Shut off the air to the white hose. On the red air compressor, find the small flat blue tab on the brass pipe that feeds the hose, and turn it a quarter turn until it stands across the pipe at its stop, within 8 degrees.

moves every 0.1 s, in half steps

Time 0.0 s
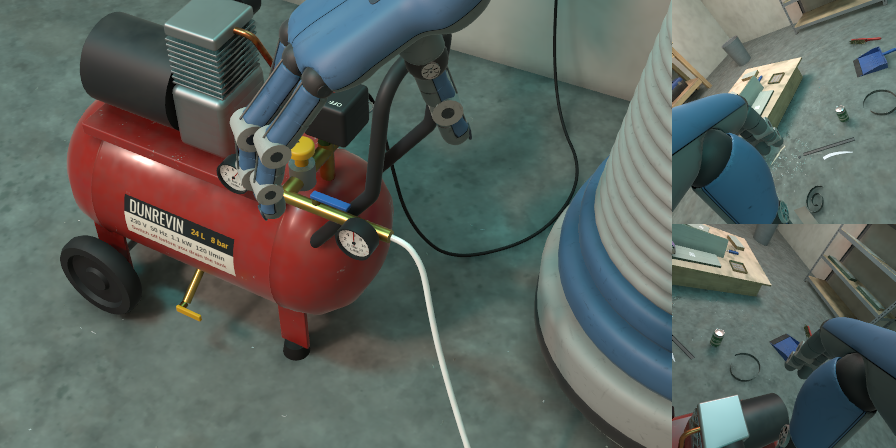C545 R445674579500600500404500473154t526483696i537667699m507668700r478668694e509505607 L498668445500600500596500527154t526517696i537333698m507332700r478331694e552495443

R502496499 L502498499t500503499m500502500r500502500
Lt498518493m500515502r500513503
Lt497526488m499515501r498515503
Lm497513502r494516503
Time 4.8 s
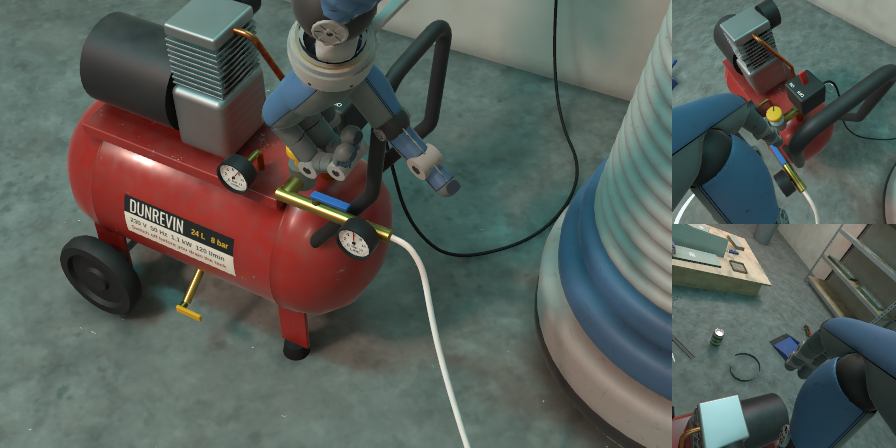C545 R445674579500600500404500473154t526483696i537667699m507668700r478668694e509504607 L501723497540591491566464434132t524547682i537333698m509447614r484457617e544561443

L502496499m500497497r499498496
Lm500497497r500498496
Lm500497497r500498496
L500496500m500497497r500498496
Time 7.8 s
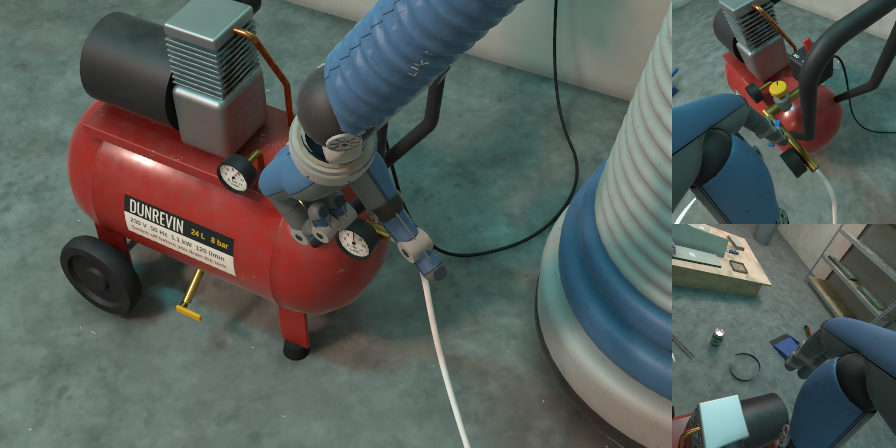C545 R445674580500600500404500473154t526483696i537667699m507668700r478668694e509505607 L497742486533594497565474429134t524547682i546338700m509436604r482440595e554586433

R503496497 L452498494500484513500
L453496502500484513500
L457494509501486510500
R502496499 L462492514
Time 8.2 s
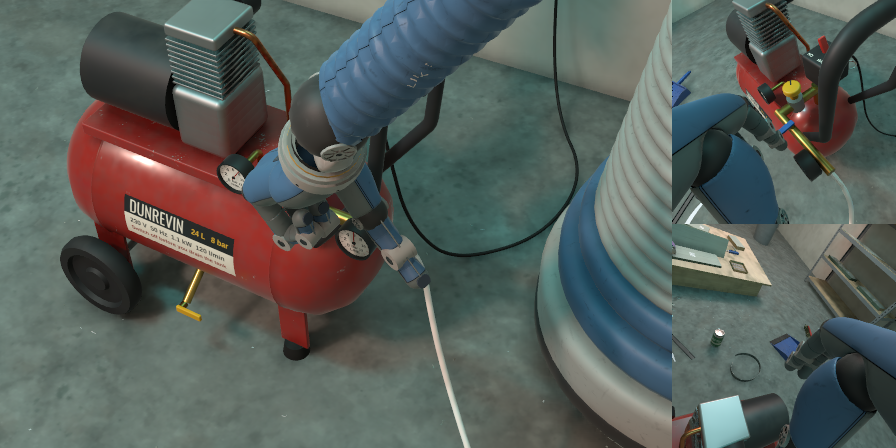C545 R445674579500600500404500473154t526483696i537667699m507668700r478668694e508504607 L492743486530596498568478431132t524547682i541344702m509436604r482440595e555589434

L470492511502490508500
hold
hold
L480490502
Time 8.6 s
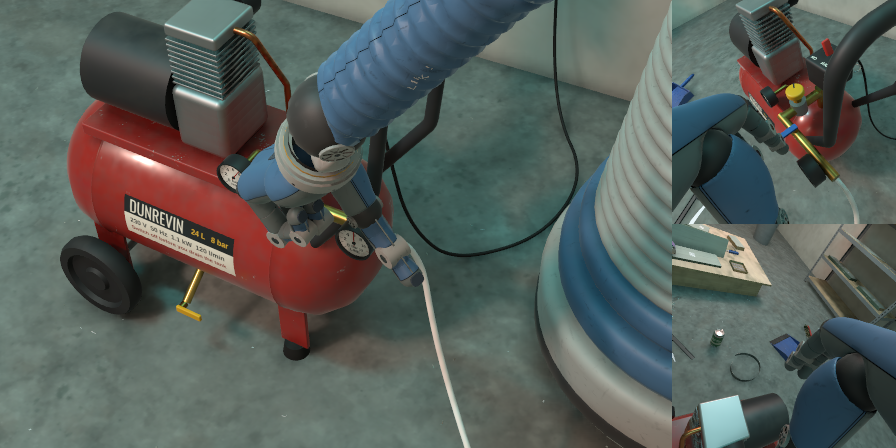C545 R445674579500600500404500473154t526483696i537667699m507668700r478668694e509505607 L490743487528596499569479431128t524547682i540351704m509436604r482440595e555591434

hold
R502496499
L485490500t502472513i497490496m500499534r499502532
L505488490t503468515i496480494m499446589r497463587
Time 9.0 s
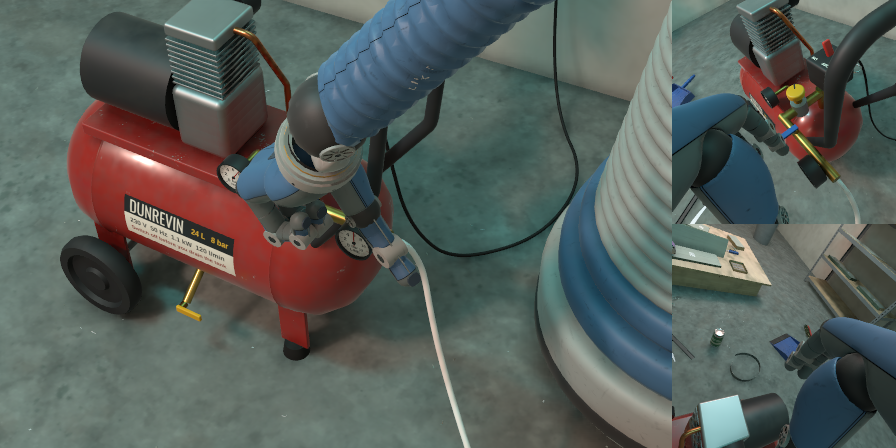C545 R445674579500600500404500473154t526483696i537667699m507668700r478668694e509505607 L490743487528596500569480431111t525534689i540354703m509439626r482445616e555591434

L525486480t503475511i496474492m498407588r496400593
L537478472i495470491
R504494499 L535460472i495476492m499455509
L525424471i497484494m500477500r500477497
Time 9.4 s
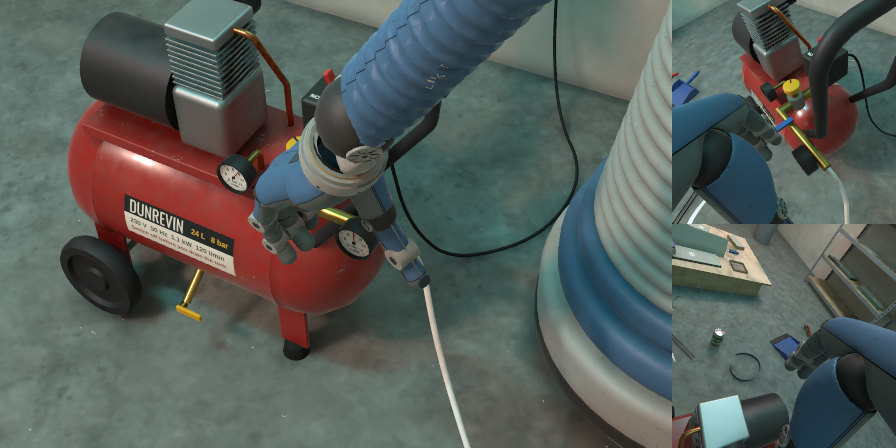C545 R445674579500600500404500473154t526483696i537667699m507668700r478668694e509504607 L496740483526596499571480433154t527517697i534326695m507345700r478344696e554584427

L519398467i499491496r500486498
R502496499 L521382460i501502501
L522376451i503508503
L526376442i503507503
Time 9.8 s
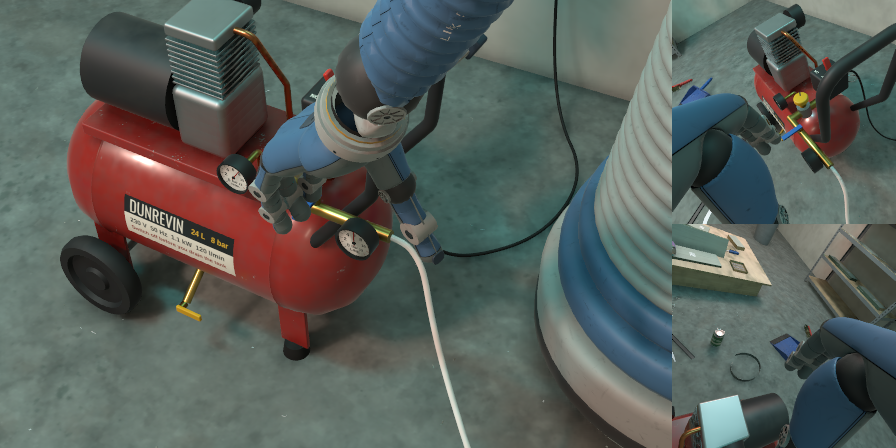C545 R445674579500600500404500473154t526483696i537667699m507668700r478668694e509504607 L499722476524597500573482434154t527517696i536329697m507332700r478332694e552564416

L529384439
L528402443
L521424454
L514452472i500501500
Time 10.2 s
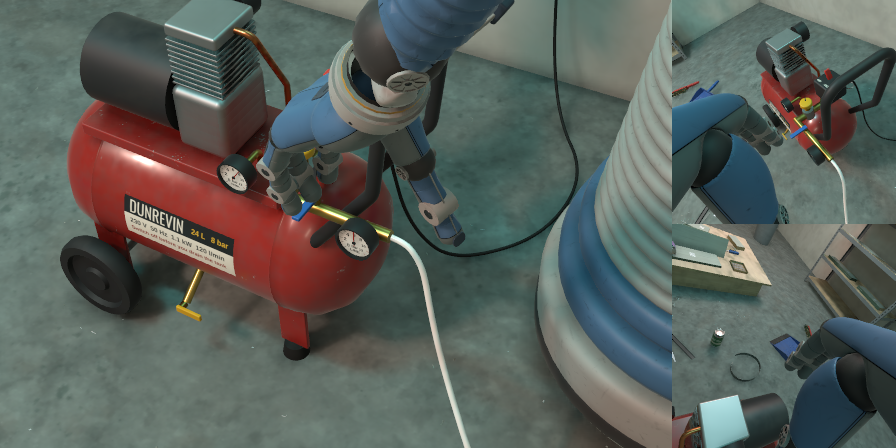C545 R445674579500600500404500473154t526483696i537667699m507668700r478668694e509504608 L503707467524597500573482434154t527518696i537332698m507332700r478332694e555547406

R502498499
hold
hold
hold
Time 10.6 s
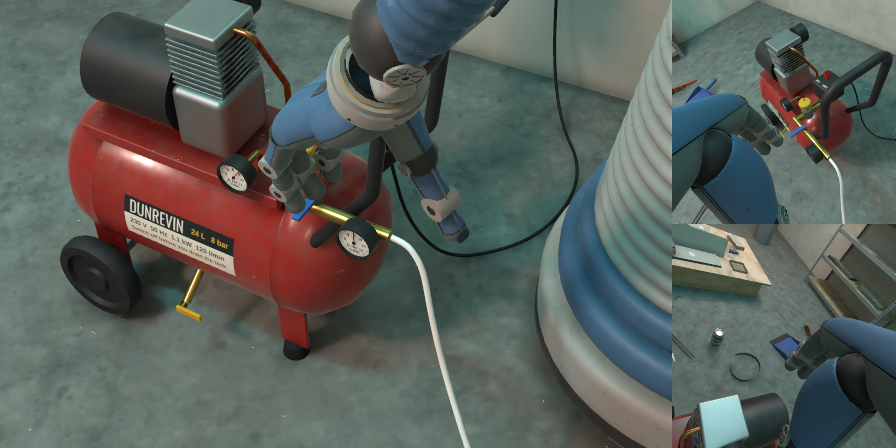C545 R445674580500600500404500473154t526483696i537667699m507668700r478668694e509505608 L503705467526597500572481433154t527517696i537333698m507332700r478332694e555545405

hold
hold
hold
hold
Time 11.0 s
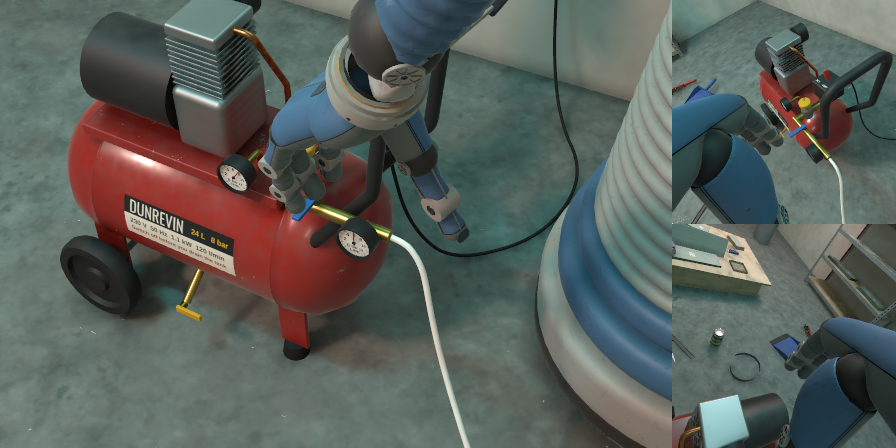C545 R445674579500600500404500473154t526483696i537667699m507668700r478668694e509505607 L503705466526596500572480433154t527517696i537333698m507332700r478332694e555545405

hold
hold
hold
hold
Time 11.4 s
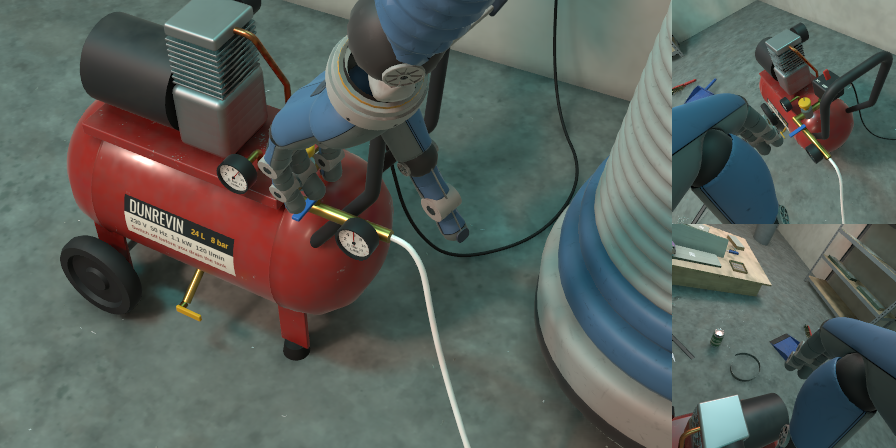C545 R445674579500600500404500473154t526483696i537667699m507668700r478668694e509505607 L503705466526596500572480433154t527517696i537333698m507332700r478332694e555545405

done
